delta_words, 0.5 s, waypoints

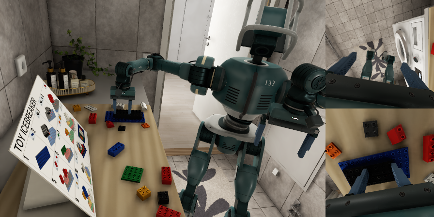R -137 507 920, 0 100 0, -99 0 -17, 56. L 376 339 502, 0 100 0, -95 0 31, 110. Base. Camera 562, 5 45 89, 99 -12 0

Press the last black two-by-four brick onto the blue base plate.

R down 7 tipaway 0 close 9 L down 1 B500500500
